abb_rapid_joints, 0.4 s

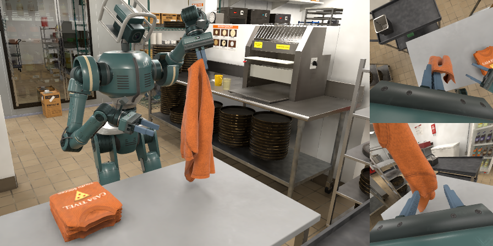R joints 11 18 -8 125 -130 60 160, 493 -95 285, 69 68 -25, 71 -71 1, 60. L joints 143 14 -124 73 123 -73 16, 560 85 522, 47 0 -88, -46 -85 -24, 3. Torso joints 462. Base. Camera 1443 -591 675, -79 53 -32, 55 83 2
T_ROB_R: MoveAbsJ [11.4,17.6,-8.4,125.3,-129.5,59.6,160.4], vmax, fine, tool0;
T_ROB_R: g_MoveTo 60.4;
T_ROB_L: MoveAbsJ [143.4,13.7,-124.4,73.4,123.0,-73.1,15.7], vmax, fine, tool0;
T_ROB_L: g_MoveTo 2.5;
Set_torso [462.2];
Set_base [0.0,0.0,0.0];

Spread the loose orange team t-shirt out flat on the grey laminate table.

T_ROB_R: MoveAbsJ [14.4,12.4,-7.4,126.9,-135.0,66.3,163.0], vmax, fine, tool0;
T_ROB_R: g_MoveTo 55.4;
T_ROB_L: MoveAbsJ [143.6,13.8,-124.0,73.4,122.6,-73.7,29.6], vmax, fine, tool0;
T_ROB_L: g_MoveTo 0.0;
Set_base [-0.1,-0.1,0.0];
